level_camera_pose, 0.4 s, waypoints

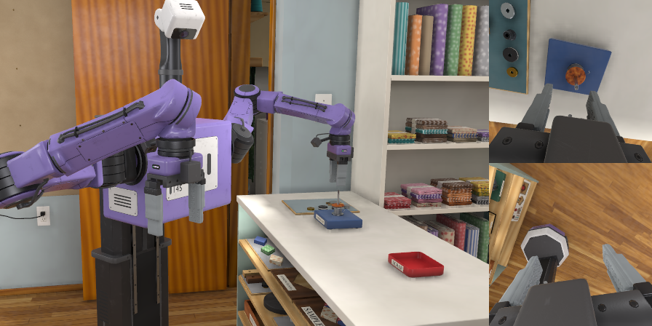R -120 274 952, 0 100 0, -61 0 -80, 94. L 312 361 1765, -1 100 1, 20 1 -98, 54. Base. Camera 506, 0 17 99, 100 -1 0
R470569488500600500439500420094 L578590691499600501520501402054 B500500500

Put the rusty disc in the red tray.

R470568488 L579608689500600500520500402054
